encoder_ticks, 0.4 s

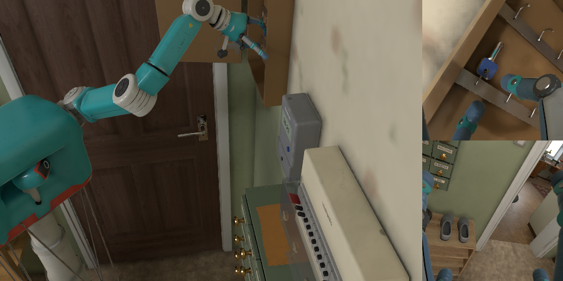R joints -30 45 25 142 82 -34 87, 351 -346 30, 85 49 -17, 42 -84 -34, 126, tips 0 -73 123, 72 0 123, 0 72 123, -72 0 123. L joints 113 21 72 70 99 77 149, 497 634 396, 51 65 -56, -46 -33 -82, 26, tips 0 20 123, 94 0 111, 0 -20 123, -93 0 111. Torso joints 680. Camera 1070 -272 924, -50 57 -65, 78 62 -5
1709,2560,2328,3662,2986,1658,3041,126,0,-73,123,72,0,123,0,72,123,-72,0,123,3334,2291,2863,2845,3178,2929,3744,26,0,20,123,94,0,111,0,-20,123,-93,0,111,680

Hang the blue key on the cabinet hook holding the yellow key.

1710,2560,2327,3663,2983,1658,3044,126,0,-73,123,72,0,123,0,72,123,-72,0,123,3356,2199,2832,3005,3147,2983,3668,26,0,20,123,97,0,108,0,-20,123,-96,0,108,680
